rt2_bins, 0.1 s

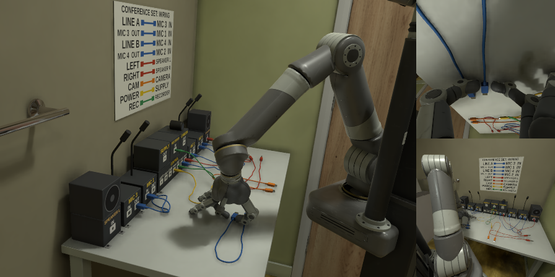R 264 379 7, 17 -30 -94, 89 46 2, 20, tips 0 -23 158, 30 126 156, 0 20 160, -30 124 157. Camera -430 1059 574, 74 -60 -30, -61 -79 7

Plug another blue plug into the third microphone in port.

0 128 128 128 128 128 128 222 128 128 128 128 128 128 128 128 128 128 128 128
